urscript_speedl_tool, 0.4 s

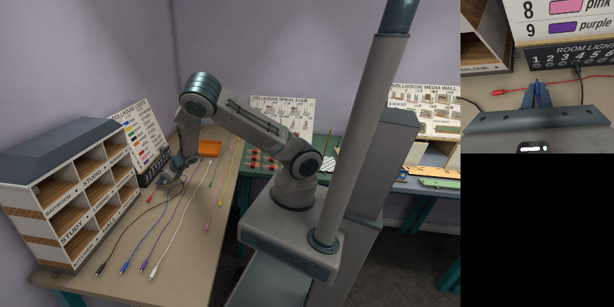R -311 591 787, -68 72 11, 16 0 99, 10. Base. Camera 1426, 1 49 87, 100 -2 0

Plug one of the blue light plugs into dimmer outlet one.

speedl(in_tool([0.018, 0.003, 0.011, 0.00, 0.00, 0.00]), a=5)
rq_move(255)
set_base([0.000, 0.000, 0.000])
